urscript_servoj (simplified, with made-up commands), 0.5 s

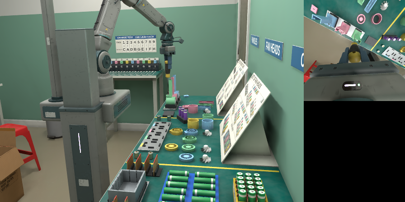R joints 16 24 -28 108 14 51 6, 424 -297 1057, 0 -1 -100, -83 -55 0, 31. Torso joints 583. Base. Camera -1285 -548 1285, 95 20 -24, 20 -98 -4
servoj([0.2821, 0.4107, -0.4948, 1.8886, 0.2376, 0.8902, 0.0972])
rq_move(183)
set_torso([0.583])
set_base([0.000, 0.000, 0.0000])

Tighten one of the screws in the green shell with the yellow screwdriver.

servoj([0.0900, 0.4749, -0.7542, 1.8952, 0.3877, 0.9256, 1.0825])
rq_move(254)
set_base([0.000, 0.000, -0.0003])
